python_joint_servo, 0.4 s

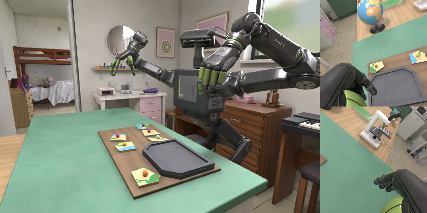R joints 122 46 -78 114 -90 99 -112, 417 -157 1054, 0 0 -100, 100 0 0, 96, tips 15 -12 123, 21 106 124, 4 106 125, -13 107 122, -28 104 102. L joints 39 103 -6 112 105 -80 36, 366 408 1017, 1 -24 -97, -98 -18 4, 15, tips 15 -26 125, 15 -67 126, 6 -44 74, -10 -40 66, -21 -39 60. Torso joints 248. Camera 777 807 1083, -51 -83 -20, -85 52 1
right.servo_j([2.124, 0.796, -1.356, 1.984, -1.571, 1.733, -1.961])
right.gripper.move(0.096)
right.move_thumb(0.015, -0.012, 0.123)
right.move_index(0.021, 0.106, 0.124)
right.move_middle(0.004, 0.106, 0.125)
right.move_ring(-0.013, 0.107, 0.122)
right.move_little(-0.028, 0.104, 0.102)
left.servo_j([0.684, 1.792, -0.110, 1.951, 1.827, -1.404, 0.634])
left.gripper.move(0.015)
left.move_thumb(0.015, -0.026, 0.125)
left.move_index(0.015, -0.067, 0.126)
left.move_middle(0.006, -0.044, 0.074)
left.move_ring(-0.010, -0.040, 0.066)
left.move_little(-0.021, -0.039, 0.060)
torso.move(0.248)

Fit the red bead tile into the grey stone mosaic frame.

right.servo_j([2.123, 0.798, -1.357, 1.987, -1.572, 1.731, -1.961])
left.servo_j([0.877, 1.488, -0.378, 1.882, 1.630, -1.470, 0.817])
left.move_index(0.015, -0.068, 0.126)
torso.move(0.250)
